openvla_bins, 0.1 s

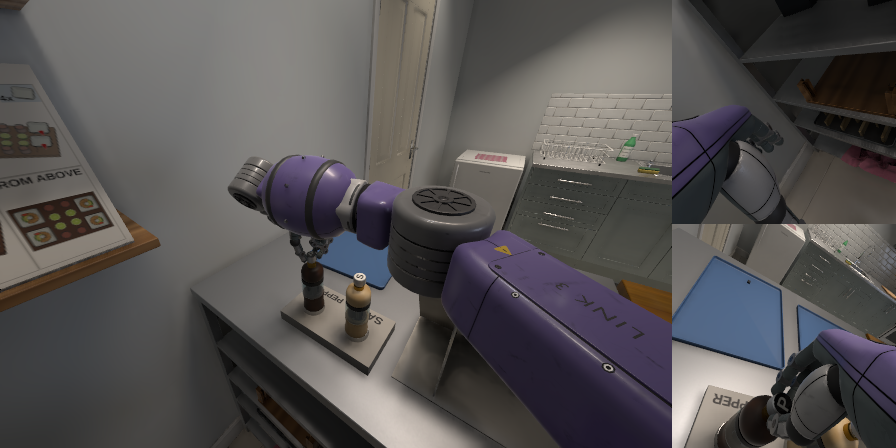R -58 70 565, 0 88 48, 80 -29 53, 18, tips 15 30 124, 24 62 126, 6 63 124, -11 43 55. L -225 609 505, 1 88 48, 39 44 -81, 96, tips 15 12 123, 21 -106 124, 4 -106 125, -13 -107 122. Base. Head -6 29. Camera 1430, 0 -88 -48

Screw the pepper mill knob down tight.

128 128 128 128 131 130 9 128 128 128 128 128 128 128 128 128 128 128 128 128 128 128 128 128 128 255 128 128 128 128 128 128 128 128 128 128 128 128 128 128 128 128 128
